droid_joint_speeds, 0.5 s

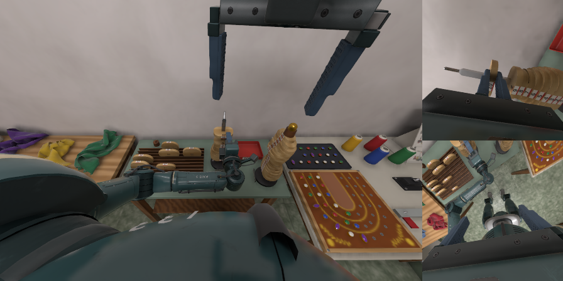R joints 134 13 -85 97 -45 98 -91, 288 16 1340, 0 0 -100, 0 -100 0, 110. L joints 35 16 -75 89 -53 -87 5, 551 94 996, 94 33 1, 1 0 -100, 13. Torso joints 504. Base. Head 18 46. Camera 105 26 1432, 66 22 -72, 32 -95 0

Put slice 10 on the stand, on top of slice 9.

[0.00, 0.00, 0.00, 0.00, 0.00, 0.00, 0.00, 0.00, -0.04, -0.04, -0.02, -0.15, -0.05, 0.04, 0.12, 0.92, 0.000, 0.000, 0.000, 0.000, 0.00, 0.00]
